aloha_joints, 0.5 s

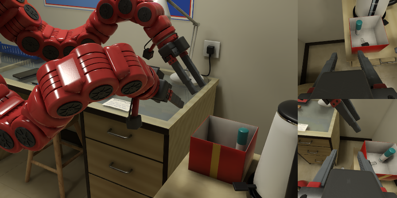R joints 39 3 -4 33 55 -39 -45, 555 -176 235, 58 57 -58, 70 -71 0, 50. L joints -23 12 8 26 31 -33 -11, 661 -105 237, 45 -46 -77, -71 -70 0, 50. Torso joints 741. Camera 322 -812 544, 25 88 -41, 96 -27 1
[-0.402, 0.205, 0.142, 0.453, 0.536, -0.577, -0.199, 0.62, 0.679, 0.048, -0.068, 0.583, 0.956, -0.687, -0.790, 0.62, 0.741]

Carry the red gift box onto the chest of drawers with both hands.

done
